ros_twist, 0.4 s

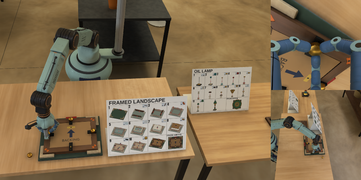R 570 -240 45, 1 -1 -100, -100 -2 -1, 19, tips 0 -18 131, 15 8 131, -15 8 130. Base. Camera 1537 -32 1221, -72 18 -67, 17 98 8

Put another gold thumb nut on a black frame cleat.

twist: {linear: {x: -0.002, y: 0.000, z: 0.000}, angular: {x: -0.01, y: 0.02, z: 0.77}}
gripper: {position: 0.025}
thumb: {thumb_x: 0.000, thumb_y: -0.018, thumb_z: 0.005}
index: {index_x: 0.025, index_y: 0.010, index_z: 0.010}
middle: {middle_x: -0.023, middle_y: 0.010, middle_z: 0.010}
cmd_vel: {linear: {x: 0.000, y: 0.000}, angular: {z: 0.000}}
